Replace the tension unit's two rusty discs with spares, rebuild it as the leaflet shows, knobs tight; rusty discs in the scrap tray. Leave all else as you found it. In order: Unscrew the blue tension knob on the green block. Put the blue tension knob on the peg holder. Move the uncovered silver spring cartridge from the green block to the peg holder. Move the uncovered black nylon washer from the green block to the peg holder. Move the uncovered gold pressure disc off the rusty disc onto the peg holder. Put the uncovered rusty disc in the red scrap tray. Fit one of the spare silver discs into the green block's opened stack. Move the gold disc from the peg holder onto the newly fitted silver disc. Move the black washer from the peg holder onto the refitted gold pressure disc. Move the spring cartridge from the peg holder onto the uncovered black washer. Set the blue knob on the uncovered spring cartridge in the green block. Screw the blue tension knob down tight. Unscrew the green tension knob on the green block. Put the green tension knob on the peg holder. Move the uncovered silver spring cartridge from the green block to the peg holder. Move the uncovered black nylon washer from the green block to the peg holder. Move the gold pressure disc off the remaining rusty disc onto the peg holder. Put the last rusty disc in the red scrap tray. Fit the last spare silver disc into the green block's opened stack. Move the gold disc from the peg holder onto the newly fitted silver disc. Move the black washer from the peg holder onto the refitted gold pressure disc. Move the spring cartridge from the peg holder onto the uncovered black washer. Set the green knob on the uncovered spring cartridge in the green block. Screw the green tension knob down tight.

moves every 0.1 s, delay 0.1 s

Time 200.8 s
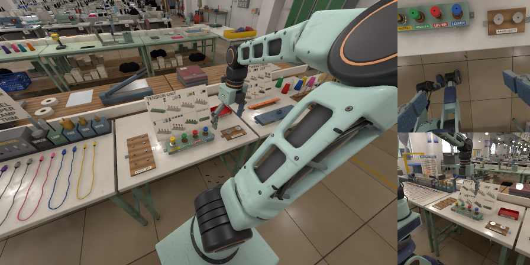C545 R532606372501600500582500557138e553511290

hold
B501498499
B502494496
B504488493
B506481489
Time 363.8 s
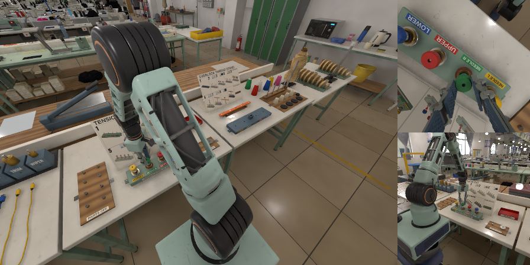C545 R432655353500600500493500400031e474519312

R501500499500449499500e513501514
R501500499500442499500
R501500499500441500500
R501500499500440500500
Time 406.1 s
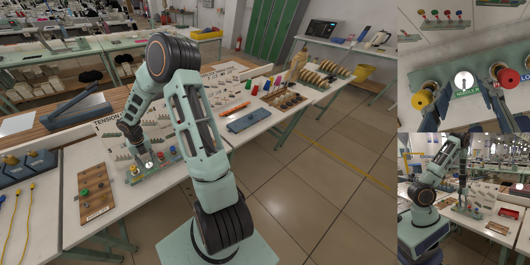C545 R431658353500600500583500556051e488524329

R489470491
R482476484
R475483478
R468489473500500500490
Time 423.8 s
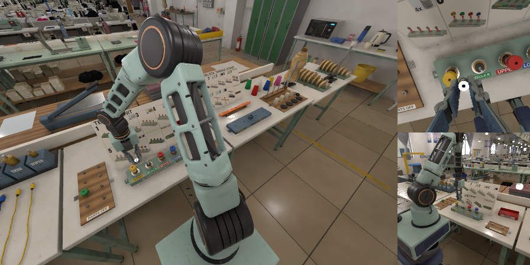C545 R427647349500600499583501556018e490520324

R511509509e503503505
R504504503e500501502
Re499500500
hold
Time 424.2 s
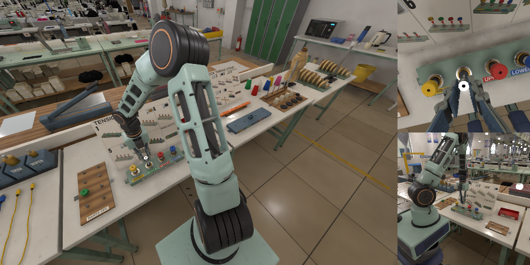C545 R432651353500600500583500556018e490521326

hold
R500501499
R500503498
R500507499
R500511500
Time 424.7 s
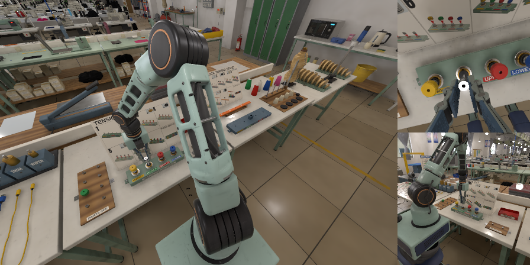C545 R432652353500600500583500556018e490522326

R500515500
R500518500
R500515500
R500510500
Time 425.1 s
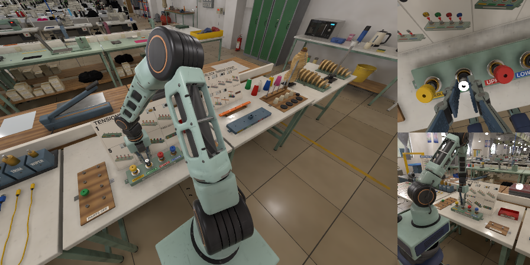C545 R432659353500600500583500556018e487525329

R500505500
hold
hold
R500500500500500500510
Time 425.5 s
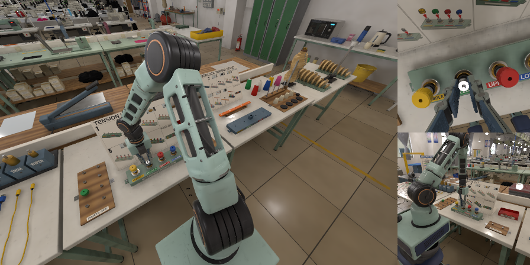C545 R432661353500600500583500556018e486525329

hold
hold
hold
R500498500
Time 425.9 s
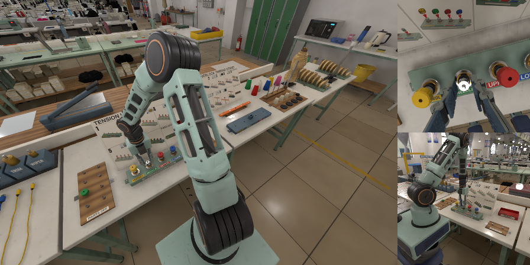C545 R432661353500600500583500556028e486525329

R500488500
R499478499
R491473495
R480474490e499493490
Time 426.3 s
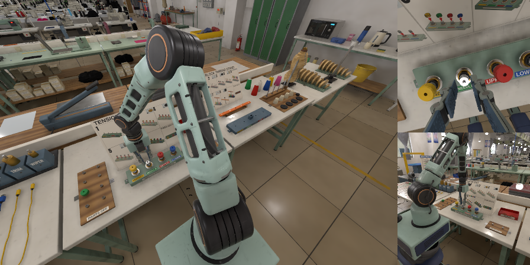C545 R430652352500600500583500556029e488522326

R468480484e489499493
R459489480500500500512e479505495
R453497477e471510496
R451502475e467514497
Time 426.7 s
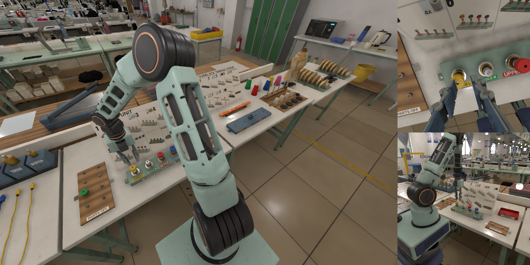C545 R413646344500600500583500556040e480523323

R450506475e465518498
R450509475e464521497
R451511476
R452513476
